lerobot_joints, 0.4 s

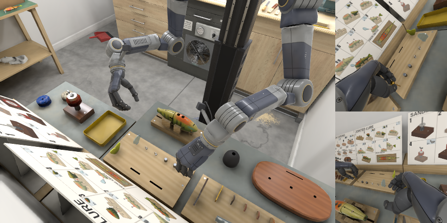R joints 48 9 -26 91 57 -75 -8, 482 -181 986, 0 74 -67, 100 0 0, 38, tips 15 20 124, 21 73 125, 4 73 125, -13 74 121, -28 76 110. L joints 36 37 -62 77 36 -58 -7, 572 124 937, 1 0 -100, -87 50 -1, 6, tips 15 -33 125, 21 -54 126, 4 -54 125, -12 -51 122, -28 -53 110. Torso joints 726. Base. Camera 878 237 1569, -56 -35 -75, -55 84 2
{"right_j1.pos": 48.3, "right_j2.pos": 8.9, "right_j3.pos": -26.3, "right_j4.pos": 91.1, "right_j5.pos": 57.2, "right_j6.pos": -75.2, "right_j7.pos": -7.6, "right_grip.pos": 40, "right_thumb_x.pos": 14.8, "right_thumb_y.pos": 20.1, "right_thumb_z.pos": 124.2, "right_index_x.pos": 21.3, "right_index_y.pos": 73.0, "right_index_z.pos": 125.5, "right_middle_x.pos": 4.1, "right_middle_y.pos": 73.4, "right_middle_z.pos": 125.2, "right_ring_x.pos": -12.6, "right_ring_y.pos": 73.7, "right_ring_z.pos": 121.5, "right_little_x.pos": -28.0, "right_little_y.pos": 75.8, "right_little_z.pos": 109.7, "left_j1.pos": 35.5, "left_j2.pos": 36.8, "left_j3.pos": -61.9, "left_j4.pos": 76.7, "left_j5.pos": 36.2, "left_j6.pos": -57.9, "left_j7.pos": -7.2, "left_grip.pos": 7, "left_thumb_x.pos": 15.3, "left_thumb_y.pos": -33.0, "left_thumb_z.pos": 124.7, "left_index_x.pos": 21.3, "left_index_y.pos": -54.4, "left_index_z.pos": 125.8, "left_middle_x.pos": 3.9, "left_middle_y.pos": -54.1, "left_middle_z.pos": 125.1, "left_ring_x.pos": -12.4, "left_ring_y.pos": -51.1, "left_ring_z.pos": 121.9, "left_little_x.pos": -27.8, "left_little_y.pos": -53.3, "left_little_z.pos": 109.5, "t1.pos": 726.0, "forward.pos": 0.0, "left.pos": 0.0, "turn_left.pos": 0.0}

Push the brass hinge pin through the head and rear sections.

{"right_j1.pos": 48.3, "right_j2.pos": 8.9, "right_j3.pos": -26.3, "right_j4.pos": 91.1, "right_j5.pos": 57.2, "right_j6.pos": -75.2, "right_j7.pos": -7.6, "right_grip.pos": 40, "right_thumb_x.pos": 14.8, "right_thumb_y.pos": 19.6, "right_thumb_z.pos": 124.2, "right_index_x.pos": 21.3, "right_index_y.pos": 73.1, "right_index_z.pos": 125.5, "right_middle_x.pos": 3.8, "right_middle_y.pos": 73.4, "right_middle_z.pos": 125.3, "right_ring_x.pos": -12.4, "right_ring_y.pos": 72.9, "right_ring_z.pos": 121.4, "right_little_x.pos": -27.9, "right_little_y.pos": 75.9, "right_little_z.pos": 109.7, "left_j1.pos": 35.5, "left_j2.pos": 37.8, "left_j3.pos": -61.2, "left_j4.pos": 78.9, "left_j5.pos": 36.4, "left_j6.pos": -60.6, "left_j7.pos": -6.1, "left_grip.pos": 0, "left_thumb_x.pos": 15.2, "left_thumb_y.pos": -42.2, "left_thumb_z.pos": 122.7, "left_index_x.pos": 20.4, "left_index_y.pos": -52.8, "left_index_z.pos": 124.3, "left_middle_x.pos": 3.9, "left_middle_y.pos": -50.1, "left_middle_z.pos": 125.1, "left_ring_x.pos": -12.4, "left_ring_y.pos": -48.1, "left_ring_z.pos": 121.9, "left_little_x.pos": -27.8, "left_little_y.pos": -50.4, "left_little_z.pos": 109.5, "t1.pos": 726.1, "forward.pos": -0.2, "left.pos": -0.2, "turn_left.pos": 0.0}
